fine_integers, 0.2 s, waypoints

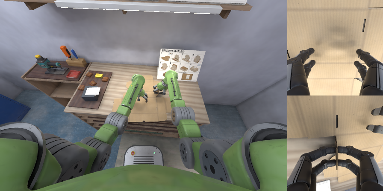R 611 -122 47, 14 26 -96, -3 97 25, 0, tips 19 -4 129, 18 10 130, -18 10 130, -18 -4 130. L 531 48 38, 0 -1 -100, 1 100 -1, 109, tips 18 63 146, 18 -62 147, -18 -63 146, -18 63 147. Base. Head 0 57. Camera 87 16 776, 55 -1 -83, 0 -100 1
61058,-12160,4730,-222,29749,3876,0,1855,-357,12909,1842,1039,12987,-1842,1009,12964,-1842,-441,12964,53148,4762,3837,-220,-31382,125,10924,1829,6282,14648,1842,-6242,14680,-1842,-6346,14647,-1842,6254,14654,0,0,0,16,9946

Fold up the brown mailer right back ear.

62195,-12935,4598,-116,29750,3947,0,1852,1059,11799,1842,-1407,11056,-1842,-1419,11121,-1842,1960,10851,54502,4121,3743,-274,-31385,90,10895,1823,6286,14648,1842,-6262,14672,-1842,-6327,14649,-1842,6226,14678,-958,-38,56,10,9930
